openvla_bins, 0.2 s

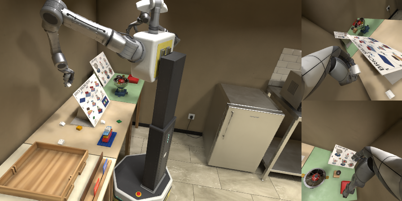R -174 -605 1842, -11 87 48, -87 -32 38, 104, tips 9 -10 133, 25 112 135, 7 113 135, -11 113 131. L -594 -121 1404, -34 80 49, -19 45 -87, 25, tips 15 -29 134, 26 -70 135, 7 -71 135, -12 -46 60. Base. Camera 951, 11 -87 -48

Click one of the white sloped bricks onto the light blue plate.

128 128 128 128 128 128 255 128 128 128 128 128 128 128 128 128 128 128 128 133 127 126 132 103 115 26 128 128 129 128 128 128 128 128 128 128 128 128 128 128 128
